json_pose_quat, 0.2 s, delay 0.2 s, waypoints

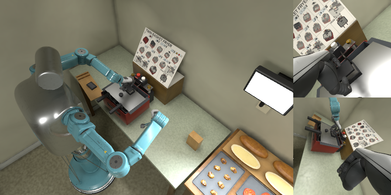R 402 -420 1131, 0 0 -100, 64 77 0, 0, tips 21 44 81, 17 48 124, 6 44 75. L 519 -2 994, 1 -1 -100, -100 -3 -1, 22, tips 17 -22 106, 17 -73 107, 7 -44 63. Base. Camera -28 -849 2139, 41 47 -78, 75 -66 -1
{"right": {"position": [0.402, -0.420, 1.131], "rotation": [0.000, 0.343, 0.939, -0.001], "gripper": 0.000, "thumb": [0.021, 0.044, 0.081], "index": [0.017, 0.048, 0.124], "middle": [0.006, 0.044, 0.075]}, "left": {"position": [0.519, -0.002, 0.994], "rotation": [0.000, -0.719, 0.695, -0.006], "gripper": 0.022, "thumb": [0.017, -0.022, 0.106], "index": [0.017, -0.073, 0.107], "middle": [0.007, -0.044, 0.063]}, "base": [0.000, 0.000, 0.000]}

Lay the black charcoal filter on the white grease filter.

{"right": {"position": [0.403, -0.420, 1.131], "rotation": [0.002, 0.340, 0.940, 0.003], "index": [0.017, 0.048, 0.125]}, "left": {"position": [0.519, -0.002, 0.986], "rotation": [0.002, -0.718, 0.696, -0.006], "gripper": 0.007, "thumb": [0.017, -0.026, 0.105], "index": [0.017, -0.069, 0.106]}}
